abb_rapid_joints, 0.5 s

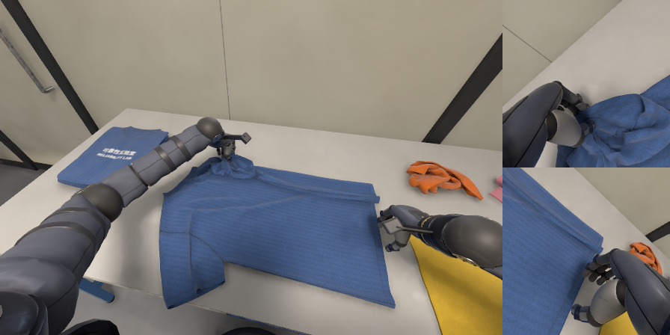R joints 61 76 -77 135 -139 67 -113, 441 -270 869, 0 0 -100, 100 1 0, 47, tips 15 16 124, 21 78 125, 4 78 125, -12 79 121, -28 81 110. L joints 55 34 -52 82 37 -70 38, 671 216 838, -1 0 -100, -100 -1 1, 0, tips 17 -43 122, 21 -58 126, 5 -57 125, -12 -51 122, -28 -53 109. Torso joints 644. Base. Head 12 45. Camera 130 17 1358, 69 15 -71, 21 -98 0
T_ROB_R: MoveAbsJ [61.5,75.5,-77.0,134.6,-139.1,67.1,-112.9], vmax, fine, tool0;
T_ROB_R: g_MoveTo 47.3;
T_ROB_R: Set_thumb [14.5,15.9,124.3];
T_ROB_R: Set_index [21.2,78.2,125.5];
T_ROB_R: Set_middle [3.9,78.2,125.3];
T_ROB_R: Set_ring [-12.4,78.8,121.5];
T_ROB_R: Set_little [-27.9,80.8,109.5];
T_ROB_L: MoveAbsJ [54.5,33.8,-52.3,82.0,36.8,-70.3,38.3], vmax, fine, tool0;
T_ROB_L: g_MoveTo 0.0;
T_ROB_L: Set_thumb [16.7,-42.6,122.2];
T_ROB_L: Set_index [20.9,-58.2,125.5];
T_ROB_L: Set_middle [4.8,-56.6,125.4];
T_ROB_L: Set_ring [-12.4,-51.2,121.9];
T_ROB_L: Set_little [-27.9,-53.3,109.1];
Set_torso [644.0];
Set_base [0.0,0.0,0.0];
Set_head [12.0,44.9];

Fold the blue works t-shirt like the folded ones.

T_ROB_R: MoveAbsJ [61.5,75.5,-77.0,134.5,-139.1,67.1,-112.9], vmax, fine, tool0;
T_ROB_R: g_MoveTo 47.4;
T_ROB_R: Set_thumb [14.7,15.7,124.3];
T_ROB_R: Set_index [21.2,78.4,125.5];
T_ROB_R: Set_middle [3.9,78.3,125.3];
T_ROB_R: Set_ring [-12.4,78.9,121.5];
T_ROB_R: Set_little [-27.8,81.0,109.5];
T_ROB_L: MoveAbsJ [54.5,32.5,-52.6,78.7,36.0,-67.9,37.3], vmax, fine, tool0;
T_ROB_L: g_MoveTo 0.2;
T_ROB_L: Set_thumb [19.2,-67.2,109.8];
T_ROB_L: Set_index [19.4,-40.6,118.3];
T_ROB_L: Set_middle [4.9,-47.4,121.1];
T_ROB_L: Set_ring [-12.4,-51.9,121.9];
Set_base [0.1,0.0,0.0];
